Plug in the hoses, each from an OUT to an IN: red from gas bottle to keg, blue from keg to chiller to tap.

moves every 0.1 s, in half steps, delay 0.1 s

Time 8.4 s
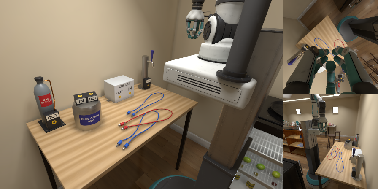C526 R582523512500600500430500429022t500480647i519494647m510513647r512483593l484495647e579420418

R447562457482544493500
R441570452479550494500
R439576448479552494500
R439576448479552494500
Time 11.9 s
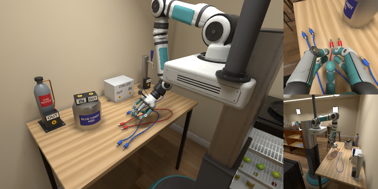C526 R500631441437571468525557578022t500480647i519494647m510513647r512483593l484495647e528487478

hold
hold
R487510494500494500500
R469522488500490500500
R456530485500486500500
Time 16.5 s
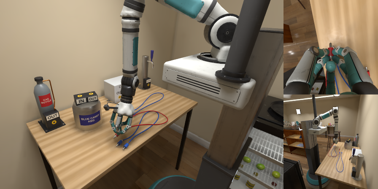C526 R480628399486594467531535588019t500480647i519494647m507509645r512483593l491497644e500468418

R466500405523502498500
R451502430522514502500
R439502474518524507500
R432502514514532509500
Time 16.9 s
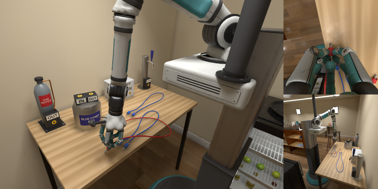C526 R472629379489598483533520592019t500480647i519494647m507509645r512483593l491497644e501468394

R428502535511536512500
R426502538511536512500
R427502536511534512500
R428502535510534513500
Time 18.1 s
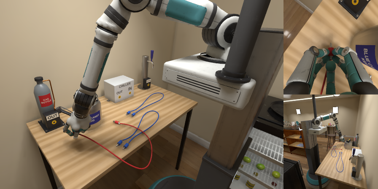C526 R424632400464591522585522548019t500480647i519494647m507509645r512483593l491497645e494484394

R436504531504532524500
R439504531501530524500
R445506530501530524500
R448510533503530525500
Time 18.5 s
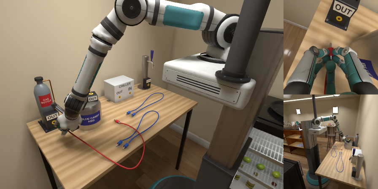C526 R410633408456583534589535528019t500480647i519494647m507509645r512483593l491497644e492494395

R455520533503528525500
R464524532501528524500
R473522527501522521500
R482514519500516516500
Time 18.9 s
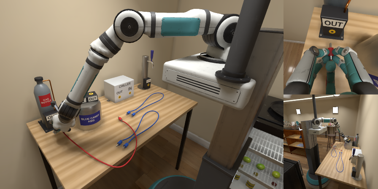C526 R399637415451575545586551509019t500480647i519494647m507509645r512483593l491497644e491508396

R492506509501508508500
hold
R506498499500500503500
hold
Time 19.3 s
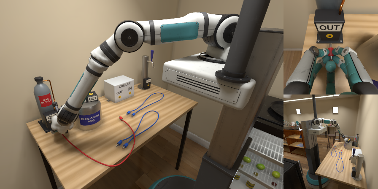C526 R396639418450571549582557503019t500480647i519494647m507509645r512483593l491497644e491515396

R503496500
hold
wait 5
R504496501
hold
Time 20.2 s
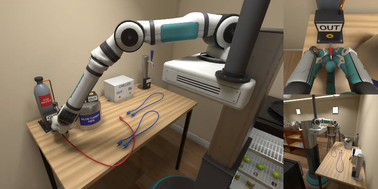C526 R396639418449571549582557503019t500480647i519494647m507509645r512483593l491497644e491514396

hold
hold
R497498503498502499500
R491498508497502497500
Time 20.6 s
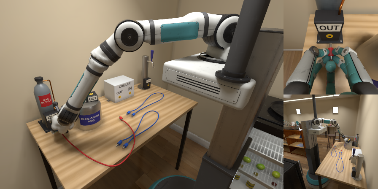C526 R396639418449571549582557502019t500480647i519494647m507509645r512483593l491497644e491514396

R486496511497504497500
R483496512497506497500
R483498515497504497500
R485498516
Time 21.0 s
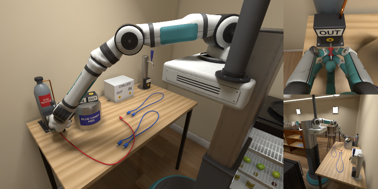C526 R392639420452573549583555498019t500480647i519494647m507509645r512483593l491497644e491517397

R489496514
R495496509
R499496504
R500496503
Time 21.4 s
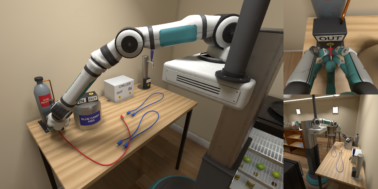C526 R390639422453574548584555498019t500480647i519494647m507510645r512483593l490498644e492520399

hold
hold
R498496506
R494494511
R489492514
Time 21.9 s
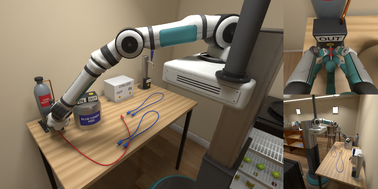C526 R390639423453574548584555498019t500480647i519494647m506510645r512483593l490498644e492521400

R486490517
R485492519
R485492519
R482490522m495487493l513500494
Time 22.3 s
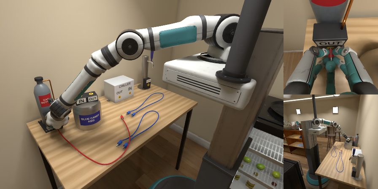C526 R388639424453574548584555498021t500480647i519494647m505513645r512483593l488502644e492523401

R480488525m495487493
R480486525l514498494
R481484523
R482484522
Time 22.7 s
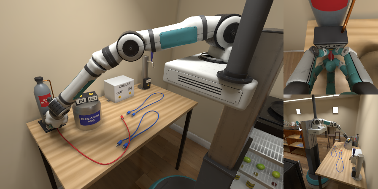C526 R386638425453574548584554498024t500480647i519494647m502518645r512483593l485507645e492524402

R485486519
R494492511t500495502i504495502
R503500503t500493502i506493502
R511506496t500492503i507492503
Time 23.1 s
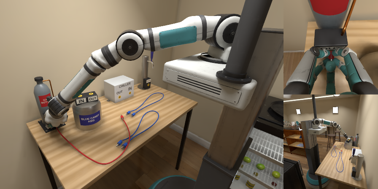C526 R386637426454574548584554498021t500483645i517496646m502518645r512483593l485506645e492523402

R515510491t500493501i507493502m495487493l514500493
R512506494t500499500i505497502m493491494l512504493
hold
Rt500505499i493510497
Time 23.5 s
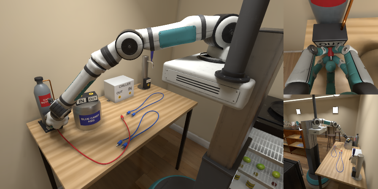C526 R388639425453574548583555498023t500475647i523488648m507510645r512483593l490498645e492522401

Ri489515495
Ri492510497
R507498498i499500500
Ri503492501
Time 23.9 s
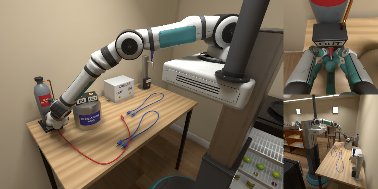C526 R388639425453573549583555498020t500479646i517500645m507510645r512483593l490498645e492522401

Ri505487502
Ri502501500m503505499l495499499
Rm505508500l491497500
Rm505508500l491497500
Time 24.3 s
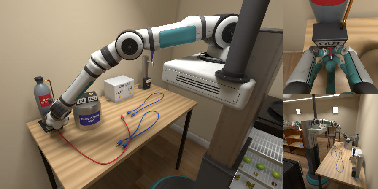C526 R388639424453573549583555498020t500480646i520491647m507510645r512483593l490498645e492522400

R503496500500500500500m505506500l491497499
Ri499499500m501500501l497499501
R504496501i499498500m498497502l501500502
Ri499497501m497496502l505501502
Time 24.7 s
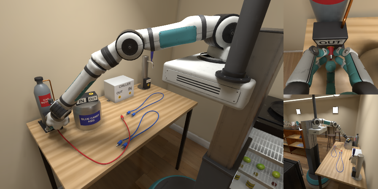C526 R388639424453574549584555498026t500480646i520497646m512517644r512483593l480495644e492523400

Ri500498500l504500501
Rl503500501
Ri500499500
hold
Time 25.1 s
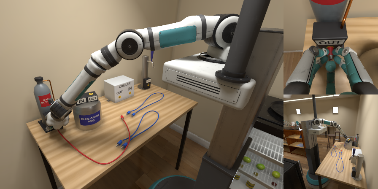C526 R388639424453574549584555498023t500479646i519494646m510513646r512483593l484495647e492522400

hold
R519470482
R536440462
R547416448500502500500
R560410448
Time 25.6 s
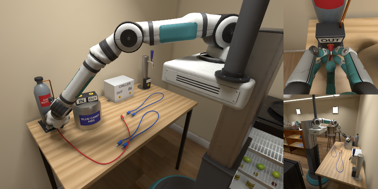C526 R390635422453574548583555498022t500480646i519494647m510513646r512483593l485495647e491512398

R571406470500504500500
R581406496501506498500
R589412518501508498500
R591416530502508501500
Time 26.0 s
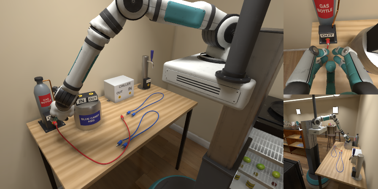C526 R405614414454573550583555496022t500480646i519494647m510513646r512483593l485495647e494486393

R594418537502508501500
R596424537501508498500
R604444540501510498500
R613468542503510500500
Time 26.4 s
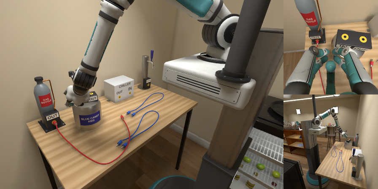C526 R422599420455573552582556493022t500480646i519494647m510513646r512483593l485495647e503463396

R616486545503510500500
R617496546503510500500
R617500546502510501500
R618504544500510500500
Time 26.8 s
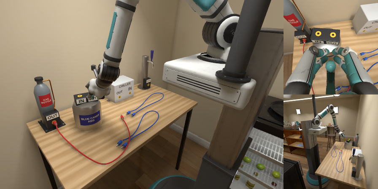C526 R449593430459572556582556487022t500480646i519494647m510513646r512483593l485495647e510453399

R614518543501512498500
R611536541503510500500
R608548541502510501500
R602556539502510501500
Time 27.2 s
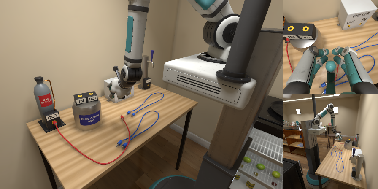C526 R470596438463572559581556482022t500480646i519494647m510513646r512483593l485495647e510452403

R582570533500508500500
R554588523500506500500
R511602509
R477606494501502498500
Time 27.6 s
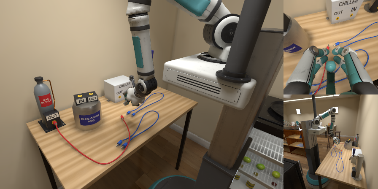C526 R490613446466571562579557477022t500480646i519494647m510513646r512483593l485495647e500467408

R469588490
R478562492
R490530497499500502500
R498508499
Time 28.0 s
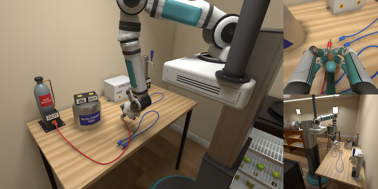C526 R485632445468571563579557477022t500480646i519494647m510513646r512483593l485495647e493487406

hold
hold
R493508512500506500500
R485518524500512500500
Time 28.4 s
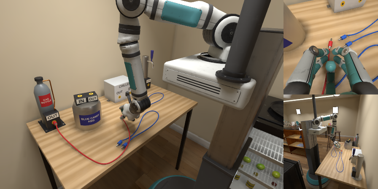C526 R484633445467571562579557477022t500480646i519494647m510513646r512483593l485495647e493488406

R479526532500516500500
R477532535500518500500
R478538534502518501500
R484540526500514500500
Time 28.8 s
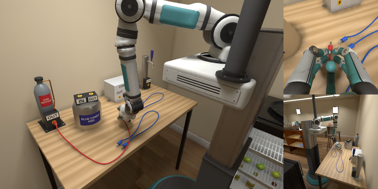C526 R480639451474571566576557468022t500480646i519494647m510513646r512483593l485495647e492493410

R491534514500508500500
R499522504
R503510500
Rm500500501
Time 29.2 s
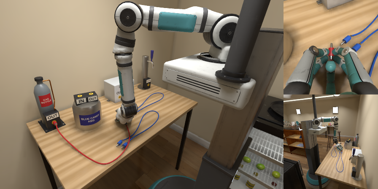C526 R477647455479570568573557463022t500480646i519494647m510513646r512483593l485494647e491500413

Rm499502502l498502501
Rm498503502l496504501
Rm492494499l508507498
Rm486486488l517509489
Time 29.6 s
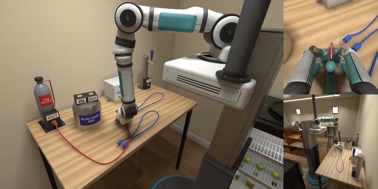C526 R477647455479570568573557463022t500480646i519494647m510511646r512483593l486494646e491501413

Rm488487488l516507489
Rm490491490l510506492
Rm489492491
Rt500501500m489493492l508506494
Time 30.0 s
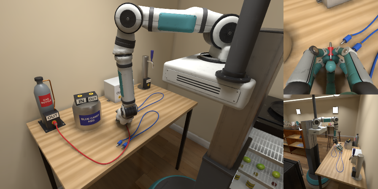C526 R477647455479571568573557463018t500480646i519494647m507507645r512483593l491496644e491501413

Rt500502500
hold
hold
hold
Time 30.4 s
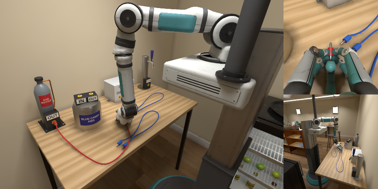C526 R477647455479571568573557463018t500481647i519494647m507508644r512483593l490496644e491501413

R502468501496510502500
R500438500492520504500
R500416500488528506500
R500406500485530509500
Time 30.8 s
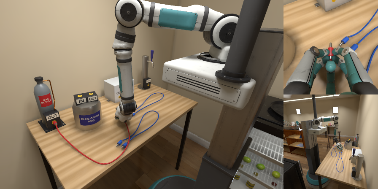C526 R477641455483572567570557457017t500481647i519494647m507508644r512483593l490497644e492494413

R493396499484530513500
R486392499483528515500
R480388496485524516500
R478386495486522520500
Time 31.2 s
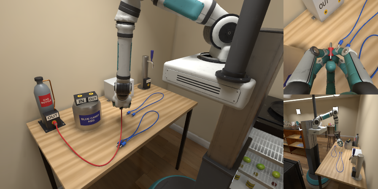C526 R475620455490579561553556436017t500481647i519494647m506508644r512483593l490497644e499470415

R478388495487522523500
R478388495485520524500
R477388497485520524500
R477388497484518526500
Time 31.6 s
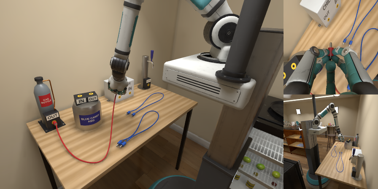C526 R470596453486583554533555424017t500481647i519494647m506508644r512483593l490497644e514448415

R478390495485516529500
R479392494485516529500
R478402495483516527500
R475414495480516528500t500498500
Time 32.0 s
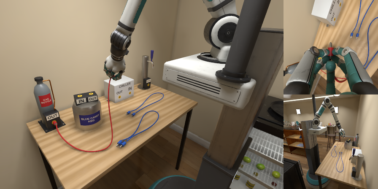C526 R464572452475585547511550414017t500481647i519494647m506508644r512483593l490497644e533432415

R471440495480518525500
R469464493477518522500t500498499
R467482494474518520500t500500499
R465490495474518520500t500502498
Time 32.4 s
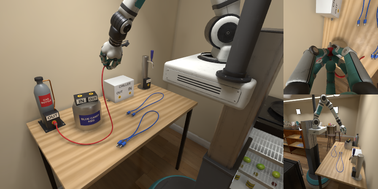C526 R459559450465585539493539408018t500480646i519494647m506508644r512483593l490497644e544427415

R467496494474518520500t500503499
R465498492474516520500
R464498491475516521500
R464500491475518521500
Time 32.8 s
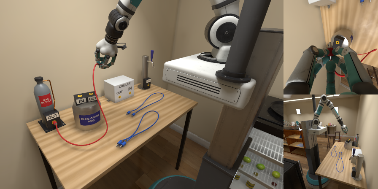C526 R450558448457586527476518405018t500480645i519494647m506508645r512483593l490497644e543427417

R464504491474518520500
R464506491474518520500
R464514491472518519500
R462522490471518517500
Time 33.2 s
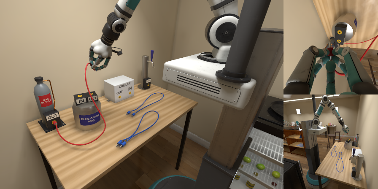C526 R440559446446583516461493408018t500480645i519494647m506508645r512483593l490497644e538430419

R461528491470518515500
R461534491470516515500
R461538491472518516500
R464542491472520516500
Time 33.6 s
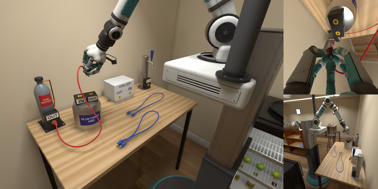C526 R430565444439579506451469418018t500480645i519494647m506508644r512483593l490497644e530436422

R471550492473520514500
R479558494474522513500
R490556497481520511500
R497542497487514507500
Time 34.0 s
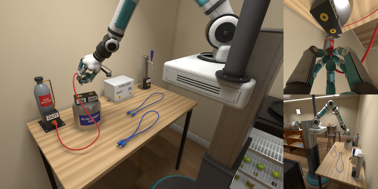C526 R423577442432573501444448435018t500481645i519494647m506508644r512483593l490497644e519445426

R503522500492508504500
hold
hold
hold
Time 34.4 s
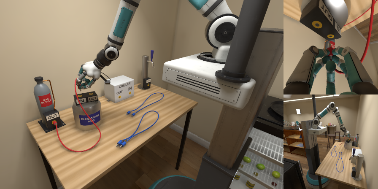C526 R422583442429571502441443443017t500481645i519494647m507508644r512483593l490497644e515450427

hold
hold
hold
hold
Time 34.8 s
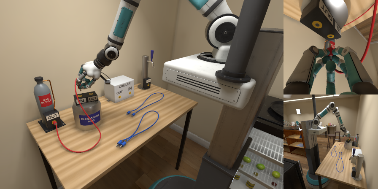C526 R422583442429571502441443443017t500481645i519494647m507508644r512483593l490497644e515450427

hold
hold
hold
hold
R503502500496504502500
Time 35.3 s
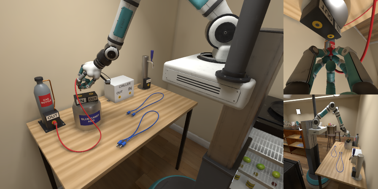C526 R422583442429571502441443443017t500481645i519494647m507508644r512483593l490497644e515449427

R501504498489508504500
R501506498483512505500
R502508501483514505500
R502510501483514505500
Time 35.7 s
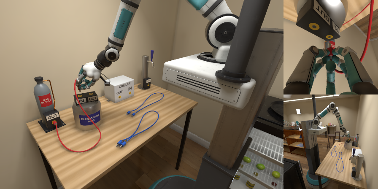C526 R422584441428569501440438450017t500481645i519494647m507508644r512483593l490497644e514451427

R502508501483514505500
R502506501485512506500
R503504500491508505500
R503502500496504502500
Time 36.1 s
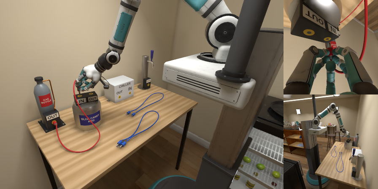C526 R421586442426567500437431464017t500481645i519494647m507508644r512483593l490497644e512453428

hold
hold
hold
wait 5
R502498501504500498500
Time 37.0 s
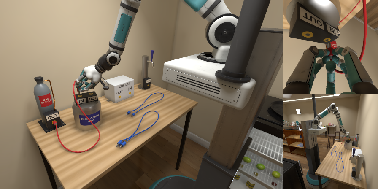C526 R421587442425566500437430467017t500481645i519494647m507508644r512483593l490497644e512454428

R500502500509500495500
R498510499509500495500
R501518498507500495500
R503516500
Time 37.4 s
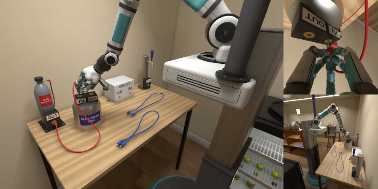C526 R421589442428569504435434463017t500481645i519494647m507508644r512483593l490497644e511454427

R503510500
R503506500
hold
hold
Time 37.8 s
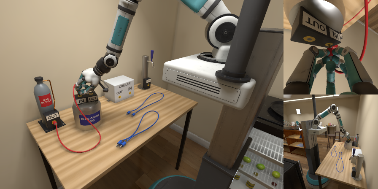C526 R420591442428569505435434462017t500482645i519494647m506508644r512483593l489498645e509456427

R506506499
R506512499
R506518499
R506520499t500498502
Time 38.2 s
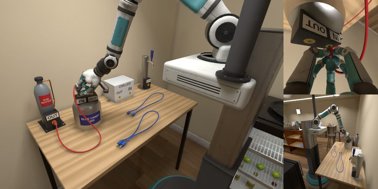C526 R421593442428569505435434462017t500482645i519494647m506509644r512483593l488499645e509457427

R508520499
R511524499m492490492l512500494
R510528500m493488492
R510532500m493488492l513499494
